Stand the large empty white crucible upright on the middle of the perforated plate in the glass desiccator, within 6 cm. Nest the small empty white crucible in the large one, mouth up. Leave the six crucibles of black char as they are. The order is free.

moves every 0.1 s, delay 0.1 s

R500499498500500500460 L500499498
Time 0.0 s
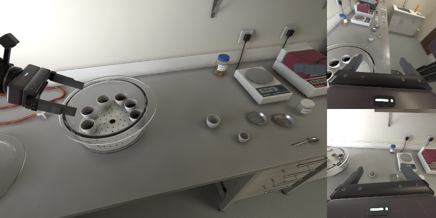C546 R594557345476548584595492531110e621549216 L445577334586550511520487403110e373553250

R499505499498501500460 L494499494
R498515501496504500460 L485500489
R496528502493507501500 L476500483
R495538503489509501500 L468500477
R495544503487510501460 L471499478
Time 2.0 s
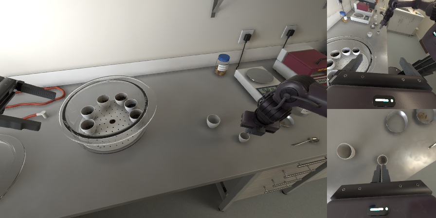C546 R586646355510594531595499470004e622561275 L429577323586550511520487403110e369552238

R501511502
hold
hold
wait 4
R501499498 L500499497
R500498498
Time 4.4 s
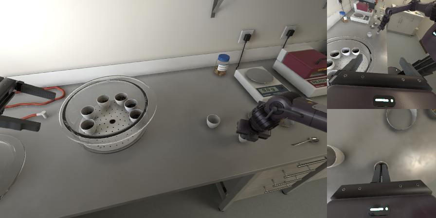C546 R589659359510594532596500470004e620565278 L429577323586550511520487403110e369552237

R500501499
hold
hold
hold
hold
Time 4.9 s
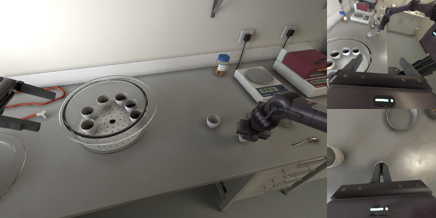C546 R589659359510594532596500470008e620565279 L429577323586550511520487403110e369552237

hold
R499498498
R499492499
R498484501
R495473502
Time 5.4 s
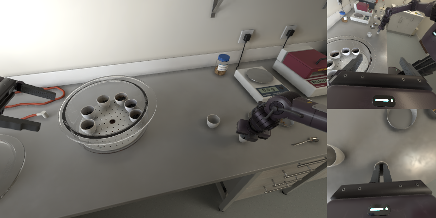C546 R589657359510594532596500470009e620565278 L429577323586550511520487403110e369552237

R490466505500499500500
R480467512500496500500
R470473517499493500500
R464485521499490500500
R462495524499489501500
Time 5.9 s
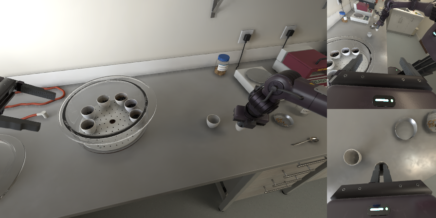C546 R580643365508594532597500476009e617565284 L429577323586550511520487403110e369552238

R464500522499490500500
R468501518499491500500
R477501512500493500500
R486500507500496500500
R494499503
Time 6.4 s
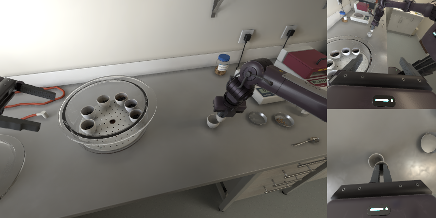C546 R563642376502595531600500494009e607569296 L429577323586550511520487403110e370552237

hold
hold
hold
hold
R497504505
R494509510
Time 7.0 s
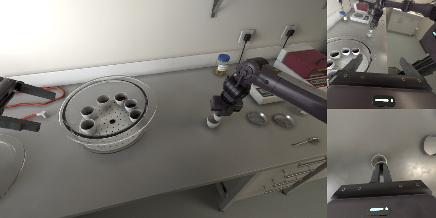C546 R561642377502595531600500495009e605570298 L429577323586550511520487403110e369552237

R495513508
R497516503
R499519500
R500520499e496504502
R501518498
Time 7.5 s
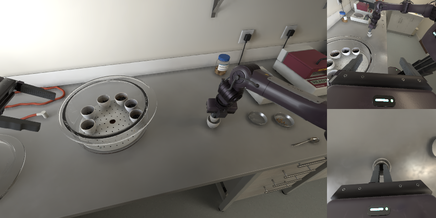C546 R559650381502595530600500495009e601573300 L429577323586550511520487403110e370552237

R500514499
R500511499 L500500499
R501507499
R500504499
R500501498
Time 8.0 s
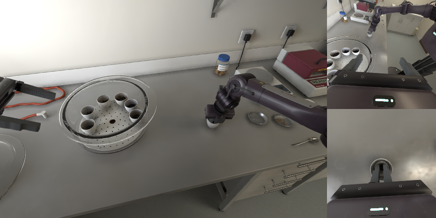C546 R559658381502595531600500495009e600575300 L429577323586550511520487403110e370552237

hold
hold
R500501498500499500495
R500501498500499500495
R500501498499500501495
R501501499499500501506
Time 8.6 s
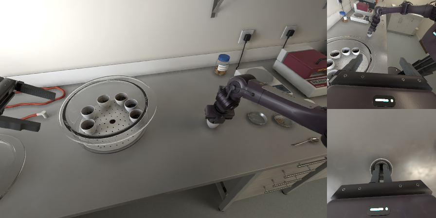C546 R559659381502595531600500496000e601575300 L429577323586550511520487403110e370552237

R501499499500500500500
R500494497502500500500
R500488495505500500500
R500482494508500500500
R500478493509500499540
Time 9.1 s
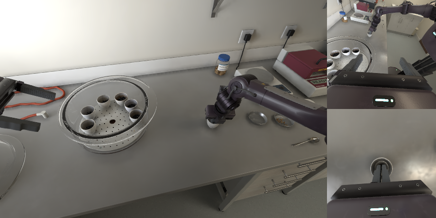C546 R559657380501594534600500496003e603574298 L429577323586550511520487403110e370552237

R500481494508500499540
R499486495506500500540
R500493497503500501540
R501497499501500500537
R500499499
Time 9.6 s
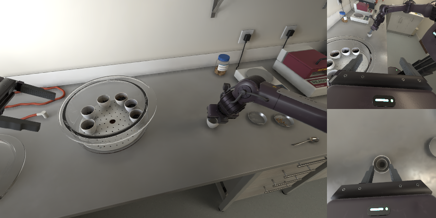C546 R559648378502589545600500496043e609571293 L429577323586550511520487403110e369552238

hold
hold
hold
hold
hold
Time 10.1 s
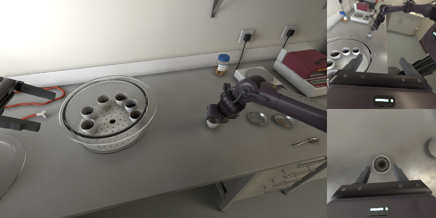C546 R559648378502589545600500496079e609571293 L429577323586550511520487403110e369552237

hold
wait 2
R500506502
R501513506
R501516507
R501516508
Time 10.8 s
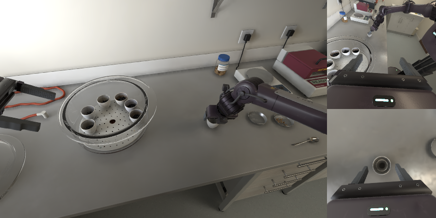C546 R559652380502589545600500496080e607573294 L429577323586550511520487403110e369552237

R501514506
R501510503
R500504501
hold
hold
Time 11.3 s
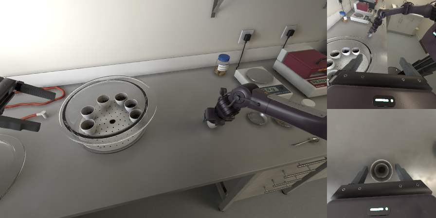C546 R559658382502589545600500496080e605575295 L429577323586550511520487403110e369552237

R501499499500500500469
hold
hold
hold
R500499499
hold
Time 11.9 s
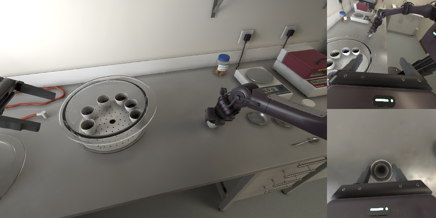C546 R559658382502589545600500496058e605575295 L429577323586550511520487403110e369552237

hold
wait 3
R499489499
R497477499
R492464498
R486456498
